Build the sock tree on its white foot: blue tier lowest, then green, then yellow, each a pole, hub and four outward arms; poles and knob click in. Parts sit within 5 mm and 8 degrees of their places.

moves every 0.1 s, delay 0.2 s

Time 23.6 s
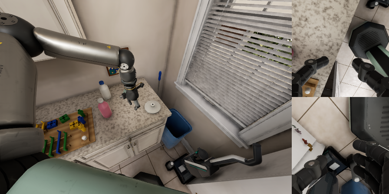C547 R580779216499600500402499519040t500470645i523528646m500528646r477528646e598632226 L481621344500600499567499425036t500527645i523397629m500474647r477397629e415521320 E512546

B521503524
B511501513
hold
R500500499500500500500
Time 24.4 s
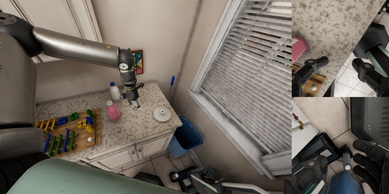C546 R580779217499600500402499519040t500470645i523528646m500528646r477528646e598632228 L481621344501600500567500425036t500527645i523397629m500474647r477397629e415521321 E512547

hold
hold
hold
hold
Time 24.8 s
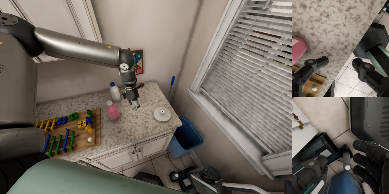C547 R581779216499600500402500519040t500470645i523528646m500528646r477528646e598632227 L481621344500600499567499425036t500527645i523397629m500474647r477397629e416521320 E512547

E509500
E533501
E565503
E592505
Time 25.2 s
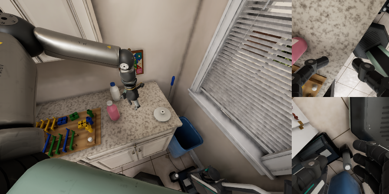C546 R580779216499600500402499520040t500470645i523528646m500528646r477528646e598632227 L481621345500600500566500425036t500527645i523397629m500474647r477397629e416521321 E512547

E603505
E595504
E567503
hold
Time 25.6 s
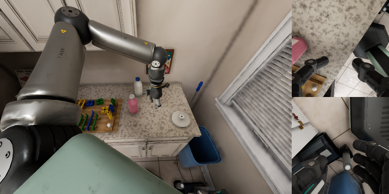C547 R572778191500600500414499551040t500470645i523528646m500528646r477528646e591632195 L520621345500600500538499407036t500527645i523397629m500474647r477397629e451520344 E531547

hold
hold
hold
hold
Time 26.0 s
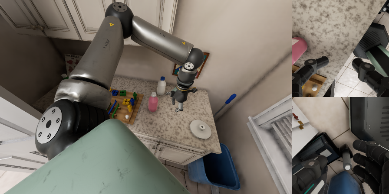C548 R561778176500600500428499569040t500470645i523528646m500528646r477528646e581632176 L546621338500600500516499401036t500527645i523397629m500474647r477397629e478520353 E544548

hold
L499493499
L498486499
L495486501500497500500
L491491502500493500500
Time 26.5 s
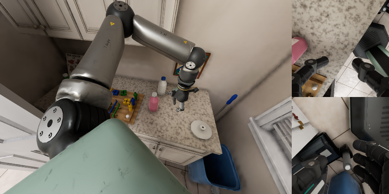C548 R561778176500600500428499570040t500470645i523528646m500528646r477528646e581632175 L546619337500600499516499401036t500527645i523397629m500474647r477397629e478520353 E545548

L483500505500485501500
L474510508500478501500
L468519510499472502500
L464523511499469502500
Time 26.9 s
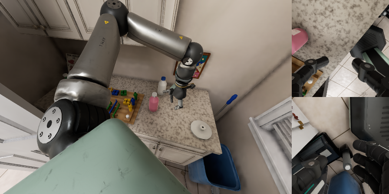C548 R561778176500600500428499570040t500470645i523528646m500528646r477528646e581632176 L541617339500600500532500405036t500527645i523397629m500474647r477397629e474519353 E545548

L462524510500467502500e470517508
L463523507500468501500e469517506
L464522504499468501500e469518504
L464522503499467501500
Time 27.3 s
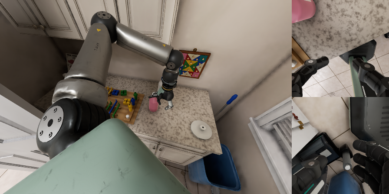C548 R561778176500600500428500570040t500470645i523528646m500528646r477528646e581632175 L526627344498600498571500430036t500527645i523397629m500474647r477397629e462526357 E545548

R500500500 L465521503499467501500
L468519503498468501500
L470517503498468501500
L471516503499468501500
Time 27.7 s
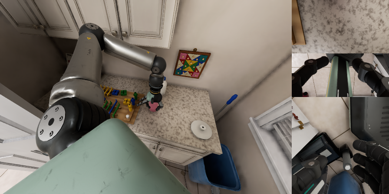C548 R561778176500600500428500570040t500470645i523528646m500528646r477528646e581632175 L511636345498600494596500472036t500527645i523397629m500474647r477397629e447535358 E545548

L473514504499468501500e471513493
L474513505498468500500
L476511509498467500500
L477508512499467500500
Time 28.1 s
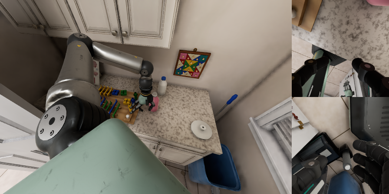C548 R561778176500600500428500570040t500470645i523528646m500528646r477528646e582632175 L499643347501600491598501521036t500527645i523397629m500474647r477397629e433542355 E545548

L479505516499467500500
L480503520499467499500
L481501522499468499500
L482500523499468499500
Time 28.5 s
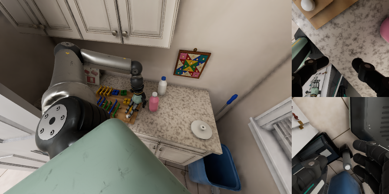C548 R561778176500600500428500570040t500470645i523528646m500528646r477528646e582632175 L490646354506599490575502566036t500527645i523397629m500474647r477397629e420548350 E545548

L481498527499467499500
L480496531500467499500
L480494534500468499500
L480492536500469498500
